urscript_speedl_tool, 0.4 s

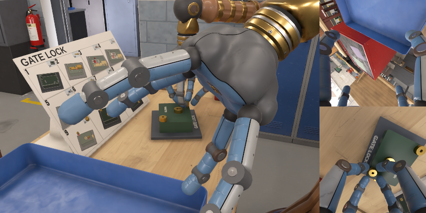R 78 352 806, 0 100 1, -93 0 36, 32, tips 0 -26 179, 25 0 178, 0 26 179, -26 0 179. L -18 184 261, -72 64 -25, 53 75 40, 195, tips 0 110 179, 110 0 179, 0 -110 179, -110 0 179. Base. Camera 1274, -1 42 91, 100 2 0

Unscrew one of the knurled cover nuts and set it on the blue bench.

speedl(in_tool([0.001, 0.000, -0.002, 0.00, 0.01, 1.80]), a=5) # right
rq_move(213) # right
set_thumb([0.000, 0.000, 0.000]) # right
set_index([0.000, 0.000, 0.000]) # right
set_middle([0.000, 0.000, 0.000]) # right
set_ring([0.000, 0.000, 0.000]) # right
speedl(in_tool([0.000, 0.000, 0.000, 0.00, 0.00, 0.00]), a=5) # left
rq_move(0) # left
set_thumb([0.000, 0.000, 0.000]) # left
set_index([0.000, 0.000, 0.000]) # left
set_middle([0.000, 0.000, 0.000]) # left
set_ring([0.000, 0.000, 0.000]) # left
set_base([0.000, 0.000, 0.000])
